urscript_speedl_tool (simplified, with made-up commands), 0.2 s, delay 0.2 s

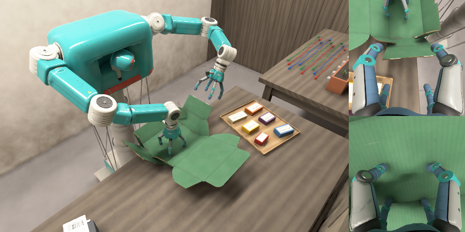R -24 881 761, 1 100 0, 99 -1 -16, 99, tips 0 -56 123, 56 0 123, 0 56 123, -56 0 123. L 159 726 969, -39 87 -29, -92 -37 12, 118, tips 0 66 123, 66 0 123, 0 -65 123, -65 0 123. Base. Camera 1676, -1 67 74, 100 2 0

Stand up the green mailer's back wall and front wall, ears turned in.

right: speedl(in_tool([0.000, 0.000, 0.000, 0.00, 0.00, 0.00]), a=5)
right: rq_move(55)
right: set_thumb([0.000, 0.000, 0.000])
right: set_index([0.000, 0.000, 0.000])
right: set_middle([0.000, 0.000, 0.000])
right: set_ring([0.000, 0.000, 0.000])
left: speedl(in_tool([0.074, -0.037, 0.012, -0.05, -0.13, 0.10]), a=5)
left: rq_move(40)
left: set_thumb([0.000, -0.016, 0.001])
left: set_index([-0.022, 0.000, 0.001])
left: set_middle([0.000, 0.017, 0.001])
left: set_ring([0.022, 0.000, 0.001])
set_base([0.000, 0.000, 0.00])
